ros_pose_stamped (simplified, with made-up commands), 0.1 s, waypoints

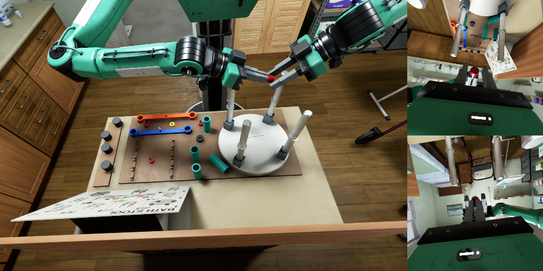R 492 72 383, 3 92 -39, -100 1 -4, 4. L 494 106 371, -3 -74 -67, 100 -4 0, 34. Base. Camera 916 -107 766, -54 0 -84, 8 100 -5
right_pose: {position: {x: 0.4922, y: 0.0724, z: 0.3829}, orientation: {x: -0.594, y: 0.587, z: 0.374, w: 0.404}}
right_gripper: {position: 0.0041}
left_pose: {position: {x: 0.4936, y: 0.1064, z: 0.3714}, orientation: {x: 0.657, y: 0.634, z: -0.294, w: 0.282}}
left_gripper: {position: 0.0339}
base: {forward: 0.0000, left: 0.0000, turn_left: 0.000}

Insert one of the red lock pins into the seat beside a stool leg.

right_pose: {position: {x: 0.4927, y: 0.0730, z: 0.3838}, orientation: {x: -0.593, y: 0.587, z: 0.375, w: 0.404}}
right_gripper: {position: 0.0002}
left_pose: {position: {x: 0.4943, y: 0.1068, z: 0.3723}, orientation: {x: 0.657, y: 0.634, z: -0.294, w: 0.282}}
left_gripper: {position: 0.0000}
base: {forward: 0.0004, left: 0.0006, turn_left: 0.000}
